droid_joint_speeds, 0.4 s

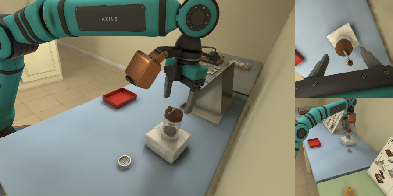R joints -40 25 58 0 97 135, 694 539 188, 0 0 -100, 100 -9 0, 84. Camera 942 210 423, -65 56 -51, 60 79 10

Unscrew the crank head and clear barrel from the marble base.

[0.00, -0.03, 0.27, 0.00, -0.24, 0.00, 0.24]
